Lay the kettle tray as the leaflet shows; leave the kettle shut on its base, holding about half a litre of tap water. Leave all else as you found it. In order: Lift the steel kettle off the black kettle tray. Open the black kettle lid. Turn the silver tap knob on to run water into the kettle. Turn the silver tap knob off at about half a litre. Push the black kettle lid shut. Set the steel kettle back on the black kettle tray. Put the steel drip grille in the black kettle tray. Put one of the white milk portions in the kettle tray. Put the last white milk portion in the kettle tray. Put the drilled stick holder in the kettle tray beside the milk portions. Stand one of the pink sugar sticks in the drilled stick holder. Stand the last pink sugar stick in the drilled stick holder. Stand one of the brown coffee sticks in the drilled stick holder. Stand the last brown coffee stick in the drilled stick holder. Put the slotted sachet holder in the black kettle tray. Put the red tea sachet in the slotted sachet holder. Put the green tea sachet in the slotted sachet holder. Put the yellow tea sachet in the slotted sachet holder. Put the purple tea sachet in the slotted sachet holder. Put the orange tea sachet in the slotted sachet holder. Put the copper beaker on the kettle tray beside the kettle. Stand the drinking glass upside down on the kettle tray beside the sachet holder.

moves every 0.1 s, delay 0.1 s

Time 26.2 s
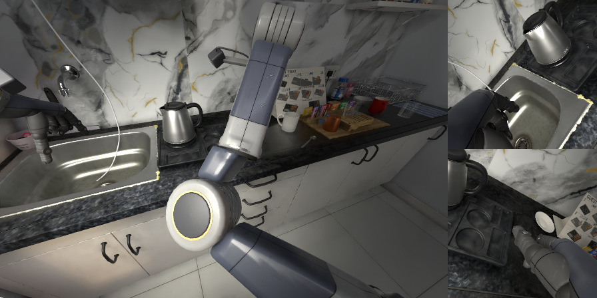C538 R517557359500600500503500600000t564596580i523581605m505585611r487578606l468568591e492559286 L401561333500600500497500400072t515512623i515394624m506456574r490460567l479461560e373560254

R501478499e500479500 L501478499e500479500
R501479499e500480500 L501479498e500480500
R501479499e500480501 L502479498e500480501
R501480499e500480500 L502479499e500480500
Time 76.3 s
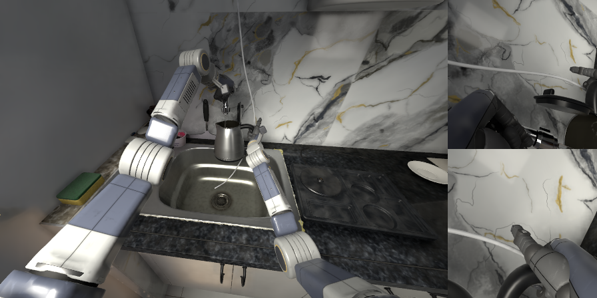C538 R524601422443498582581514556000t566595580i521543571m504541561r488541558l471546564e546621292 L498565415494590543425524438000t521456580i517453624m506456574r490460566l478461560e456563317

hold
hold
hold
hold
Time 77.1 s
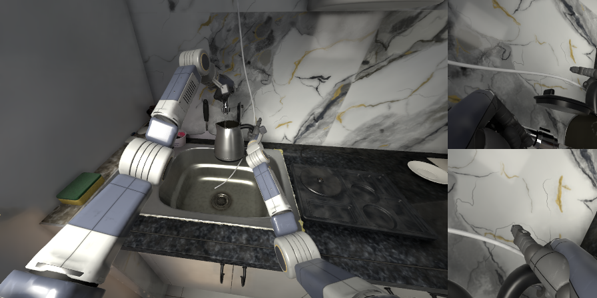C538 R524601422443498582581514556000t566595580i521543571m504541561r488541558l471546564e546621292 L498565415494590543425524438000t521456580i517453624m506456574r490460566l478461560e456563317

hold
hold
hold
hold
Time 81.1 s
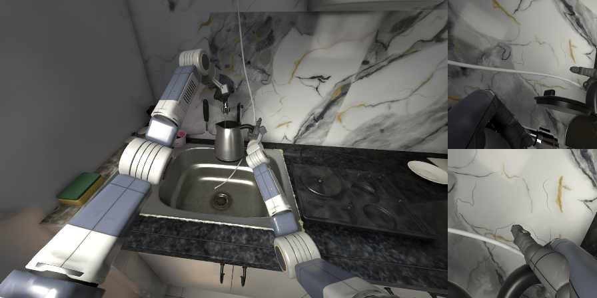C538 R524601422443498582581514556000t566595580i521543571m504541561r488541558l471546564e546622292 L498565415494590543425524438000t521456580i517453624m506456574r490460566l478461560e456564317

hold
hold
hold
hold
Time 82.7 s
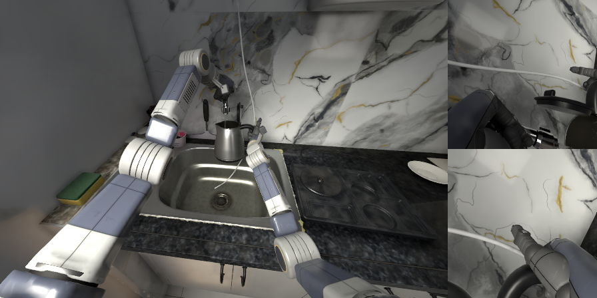C538 R524601422443498582581514556000t566595580i521543571m504541561r488541558l471546564e546622292 L498565415494590543425524438000t521456580i517453624m506456574r490460566l478461560e456564317

L498502495508504500500
L498504494513505500500
L497505493515507499500e483537499
Rl500500499 L497505493516508499500
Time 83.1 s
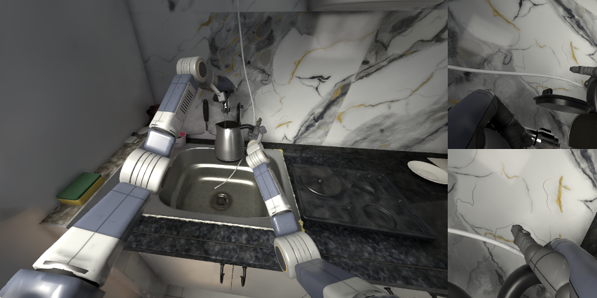C538 R524601422443498582581514556000t566595580i521543571m504541561r488541558l471546564e546622292 L498566415496584553422531445000t521456580i517453624m506456574r490460566l478461560e452574317

L497504493517507499500
L498505493516507500500
L498505494516507500500
L498505494516508499500
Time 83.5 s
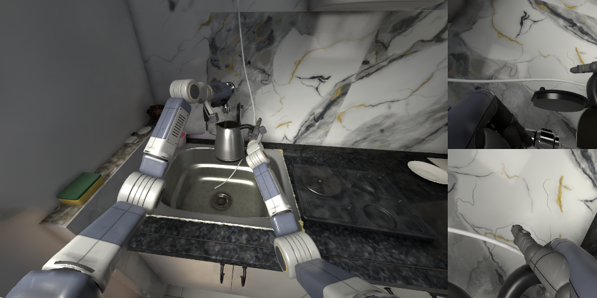C538 R524601422443498582581514556000t566595580i521543571m504541561r488541558l471546564e546622292 L497568413503569572418543463000t521456580i517453624m506456574r490460566l478461560e446590314

L497506495516508499500
L498508497517507500500
L499510500517507500500
L500510502516508499500
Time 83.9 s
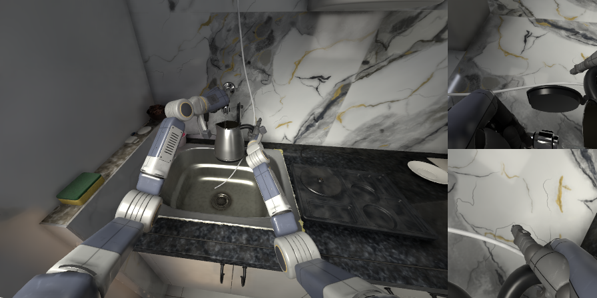C538 R524601422443498582581514556000t566595580i521543571m504541561r488541558l471546564e546622292 L496570413513549586415550484000t521456580i517453624m506456574r490460566l478461560e442602309

L499511503515507499500
L499509504512505500500
L499505504508503500500
L498502505
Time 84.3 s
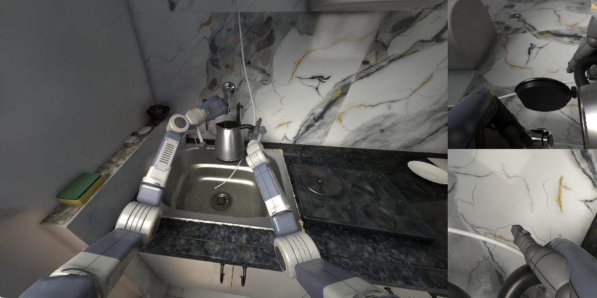C538 R524601422443498582581514556000t566595580i521543571m504541561r488541558l471546564e546621292 L496574415522530593415552503000t521456580i517453624m506456574r490460566l478461560e442608306

L497501507
L498502509
L497504513
L497505517500499501500
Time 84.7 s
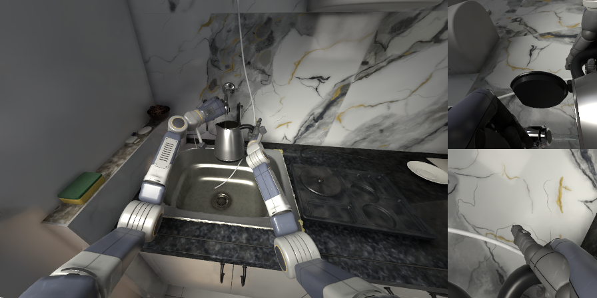C538 R524600423443498582581514556000t566595580i521543571m504541561r488541558l471546564e546622293 L496575418524527593415552507000t521456580i518456623m506456574r490460566l478461560e443607308

L496507521i499493502
Ri501502494 L496508520
Li498490503
Li498489504
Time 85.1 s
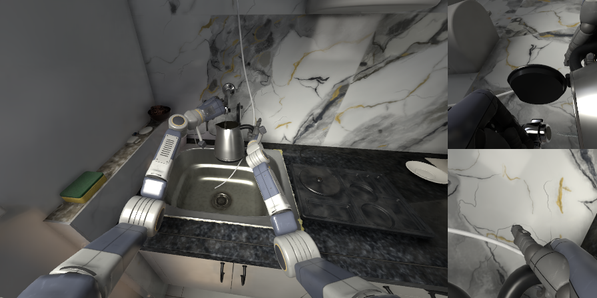C538 R524600424443498582581514557000t566595580i521543571m504541561r488541558l471546564e546621295 L496575422525527593415552508000t520457581i518459622m506456574r490460566l478461560e445604311

Li498488504
Rm501503495
L498506512i497486504
R500501503 L497502503i497485505
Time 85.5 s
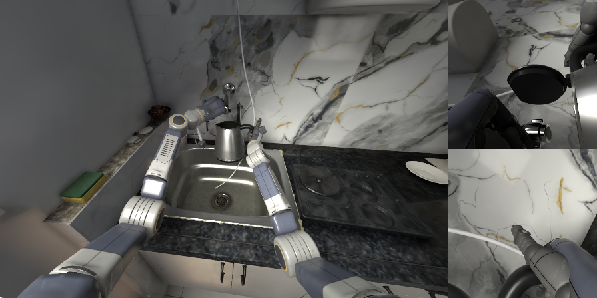C538 R524600424443498582581514556000t566595580i521543571m504541561r488541558l471546564e546621295 L496575422525527593415552508000t520457580i519459622m506456574r490460566l478461560e445604311

R500500501 L496497491i497485505
R499497490499502503500r500501497 L497488479i498489503
R498490475499503503500 L499482466500500499500i498491502e486513490
R495486465499503503500 L502478459497498497500i499497501
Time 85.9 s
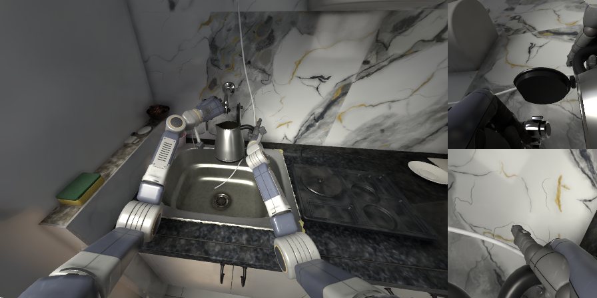C538 R524601421444498583582514555000t566595580i521543571m504540561r488541558l471546564e546622290 L494574416523528593415552506000t521456580i516447626m506456574r490460566l478461560e442608305

R494486462500503503500 L505478461494495496500i501505499
R497490463501505503500i501502494 L509480466490493494500i502510497
R502492466501507503500 L512483471487492491500i501507498
R506492469501509503500 L513482472486491490500
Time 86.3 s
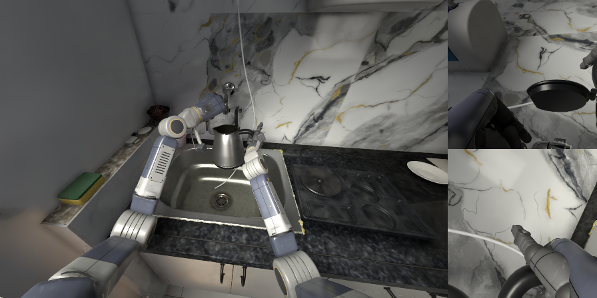C538 R523598407449498586585513550000t566595580i521542571m504540561r488541557l471546564e545630282 L496566401519534592418557496000t521456580i517450625m506456574r490460566l478461560e439613303

R509492469501511503500 L513481471486491490500
R512493471501512503500 L512481470486490490500
R514494474502513503500 L513482471486490490500
R514494477502513503500 L516484473487490490500
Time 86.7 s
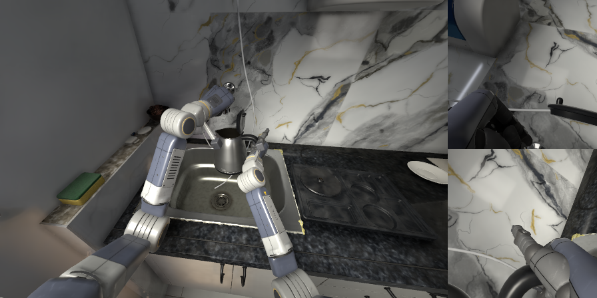C538 R527597394463496593592512537000t566595580i521542571m504540561r488541557l471546564e543635273 L501559389513551585429565472000t521456580i517452625m506456574r490460566l478461560e448612303

R514494478502513503500 L520488476487491491500
R515494477502513503500 L525492478486491491500
R514494477503512503500 L529494480486491491500
R512494479503511503500 L531496481487491491500
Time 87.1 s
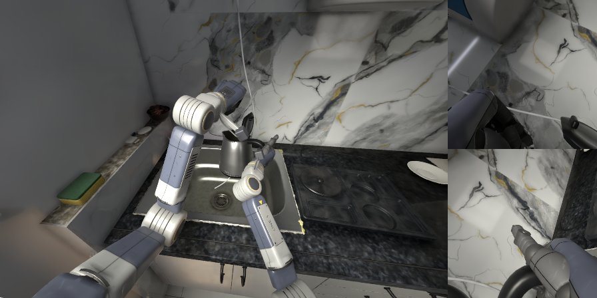C538 R534597385481493598597512519000t566595580i521542571m504540561r488541557l471546564e542637268 L510555379510565575445566450000t521456580i517452625m506456574r490460566l478461560e461606306

R510495483502510502500 L532497481487491490500
R506495489 L532498482486490490500
R502496495501502503500i501502494 L531500483486491491500
L530507484488492492500
